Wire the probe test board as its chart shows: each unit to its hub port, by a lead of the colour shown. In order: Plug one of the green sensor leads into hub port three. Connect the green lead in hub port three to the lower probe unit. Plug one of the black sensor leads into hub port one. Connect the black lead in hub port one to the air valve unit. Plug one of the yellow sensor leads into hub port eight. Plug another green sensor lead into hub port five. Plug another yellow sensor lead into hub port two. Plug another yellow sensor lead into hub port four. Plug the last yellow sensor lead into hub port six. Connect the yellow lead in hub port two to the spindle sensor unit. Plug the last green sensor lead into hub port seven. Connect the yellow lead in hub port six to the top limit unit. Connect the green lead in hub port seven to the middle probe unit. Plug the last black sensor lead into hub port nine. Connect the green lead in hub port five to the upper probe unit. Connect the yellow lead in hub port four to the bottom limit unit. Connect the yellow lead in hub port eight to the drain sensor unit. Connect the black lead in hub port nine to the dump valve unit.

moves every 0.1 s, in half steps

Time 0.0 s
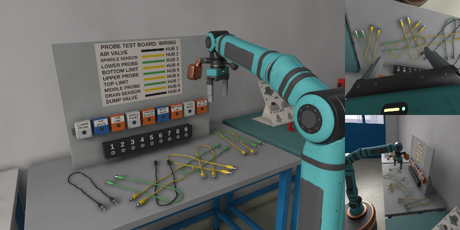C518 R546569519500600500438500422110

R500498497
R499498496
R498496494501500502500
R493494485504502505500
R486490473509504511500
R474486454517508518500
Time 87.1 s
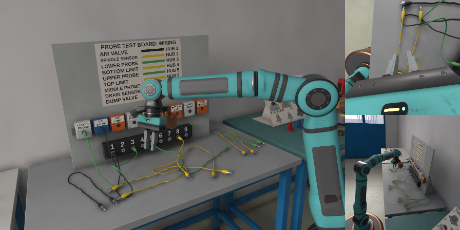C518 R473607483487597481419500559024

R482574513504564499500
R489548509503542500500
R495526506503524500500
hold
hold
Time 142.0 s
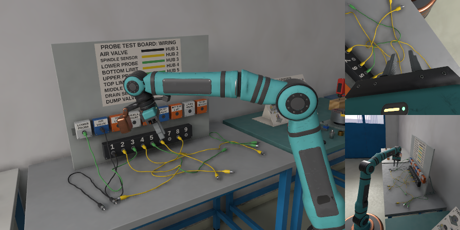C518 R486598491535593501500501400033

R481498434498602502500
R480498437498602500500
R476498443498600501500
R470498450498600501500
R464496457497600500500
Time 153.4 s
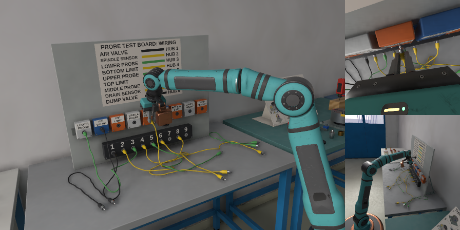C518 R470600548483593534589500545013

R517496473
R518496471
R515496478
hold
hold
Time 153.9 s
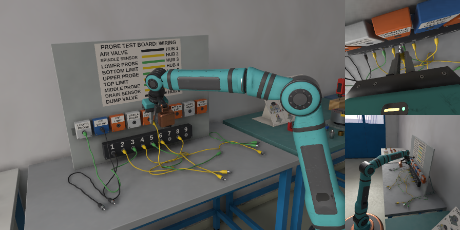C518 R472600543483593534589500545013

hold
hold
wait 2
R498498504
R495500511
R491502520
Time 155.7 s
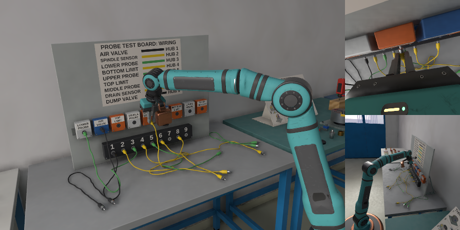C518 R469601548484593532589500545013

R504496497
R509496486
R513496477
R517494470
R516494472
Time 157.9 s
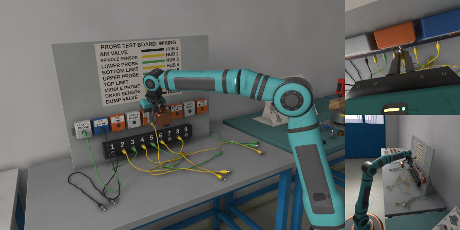C518 R470602548483593532589500546013

hold
R501500503504500502500
R504500497
R509500486
R513498477
R518498471
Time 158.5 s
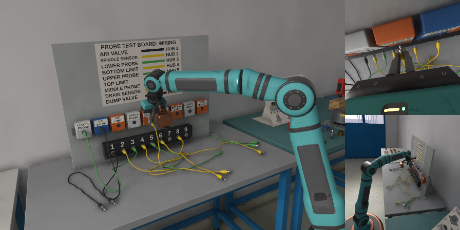C518 R470602547483592534589500545013

R517496473
R514496480498500499500
R508498488
hold
hold
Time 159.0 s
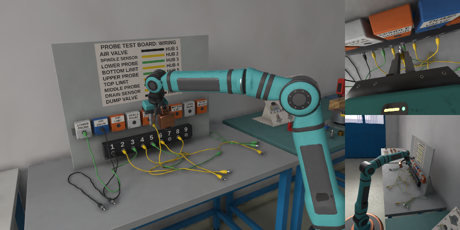C518 R472602543483593533589500545013

R503496499
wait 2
R500492504
R497488510
R493484519
R491482523
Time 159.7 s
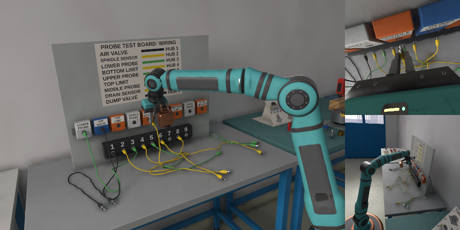C518 R471601544483593533589500545013

R491484524502500501500
R491488523
R491494518
R493496514
hold
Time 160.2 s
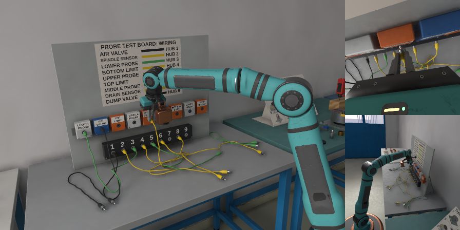C518 R470599548484593533589500545013

hold
hold
R497498505
R503500499
R507500490
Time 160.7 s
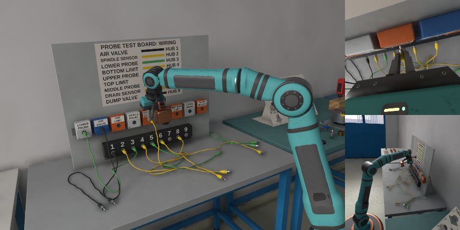C518 R470599548484593533589500545013

R511498481
R515498474
R518494471
R515496478
hold
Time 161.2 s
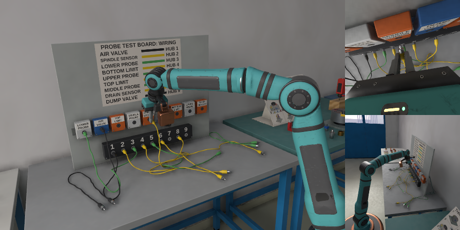C518 R472599544483592534589500545013

hold
hold
hold
R504496497
hold
hold
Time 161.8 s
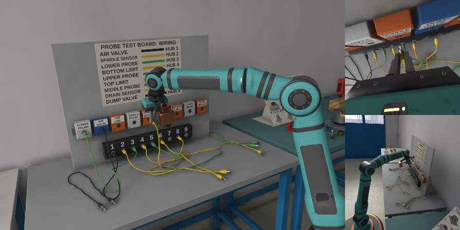C518 R472599543483593534589500545013

hold
R502498501
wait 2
R502502492
R502506481
R504514464
R505522447
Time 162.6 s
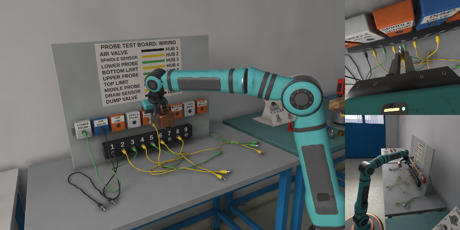C518 R472601540483593534589500545013

R507532430
R506536418
R506540412
R505542411
R505542410
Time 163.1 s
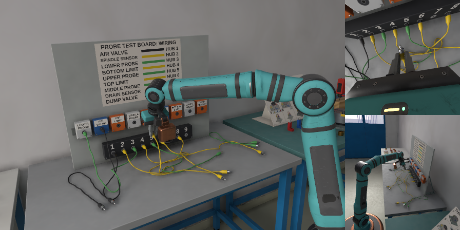C518 R473609522483592534589500545013

R505542410497500501500
R507542410
R507542410
R507542410
R507542410
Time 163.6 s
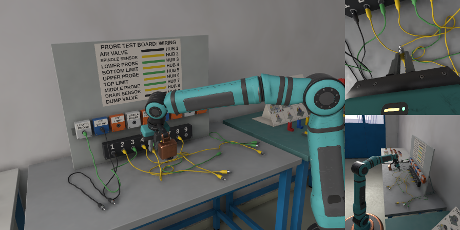C518 R474619503483592534589500545013

R507542410
R507542410
R507542410
R505540414
R506542423
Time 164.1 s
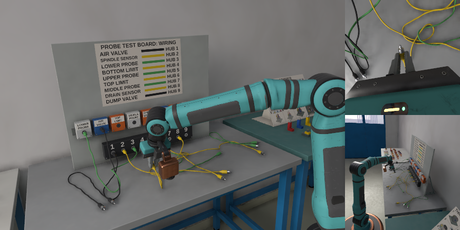C518 R474628485483593534589500545013

R505542438
R504542458
R503542475
R503542488
R503542495
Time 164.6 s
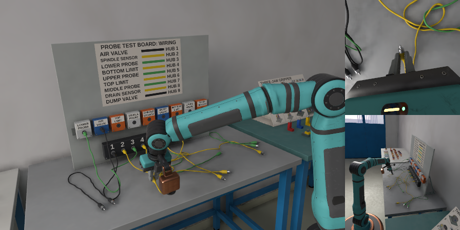C518 R475638477483593533589500545013

R504538497
R503532499
R503522499
R502514501
R504508502
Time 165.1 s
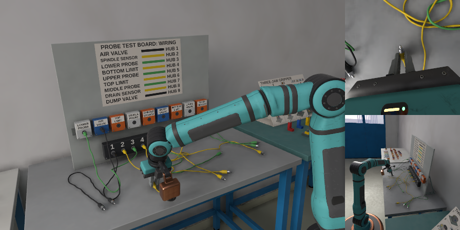C518 R475643477482593533589501545013

hold
hold
R504510502
R504512502501500498510
R504510502501500498505
R504498502
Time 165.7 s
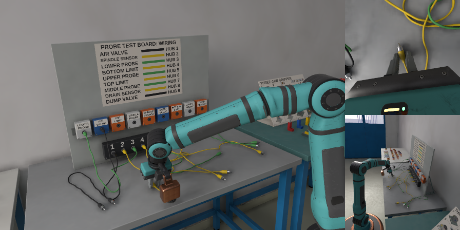C518 R475645477483593534589500545018

R504476500500500500505
R505458498500500500509
R508442488
R513430477500500500505
R519426465
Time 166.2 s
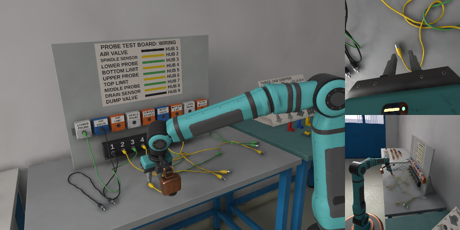C518 R476635475483593534589500545032

R524432458
R523446462
R518462471
R512478484
hold
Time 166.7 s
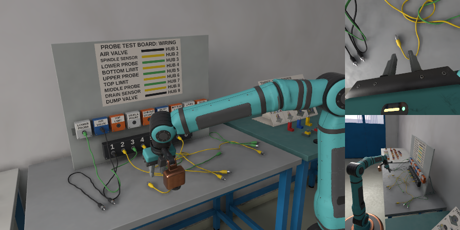C518 R479626469483593534589500545032

hold
hold
R497504505500496500500
R490514511500492500500
R481534522500484500500
R473550531499480502500
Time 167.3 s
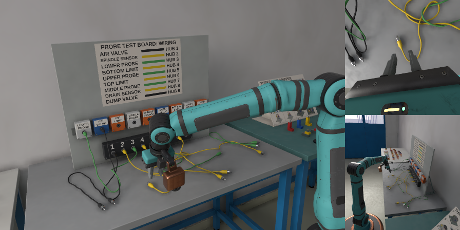C518 R477630470482593533586499550032

R471562534499476502500
R472562532499478502500
R482556522500484500500
R490548515500490500500
R497534505
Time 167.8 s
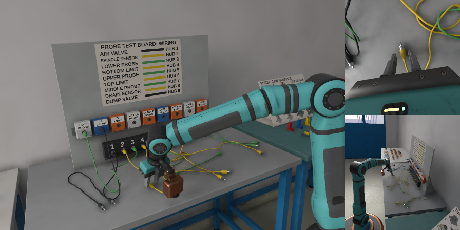C518 R472643476478593530579500561032

R502522501
R503510500
hold
hold
R502498501500500500468
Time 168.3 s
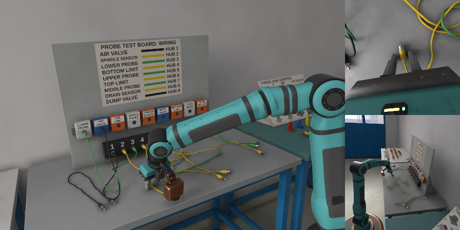C518 R472645476477593530579500561032

hold
hold
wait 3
R503494500
R503490500
R503478502
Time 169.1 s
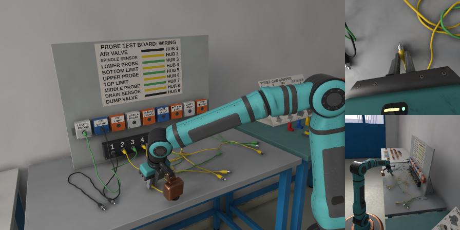C518 R472644476477593530579500561013

R503464510
R504442525500502500500
R505424544500504500500
R509410569502508501500
R511402587502510501500
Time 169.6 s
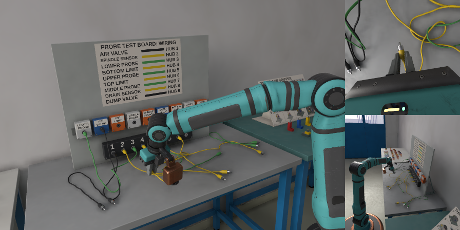C518 R473633482478593530580500560013

R510400600502510501500
R510398606500510500500
R511398610500510500500
R511398612502510501500
R512404613502510501500
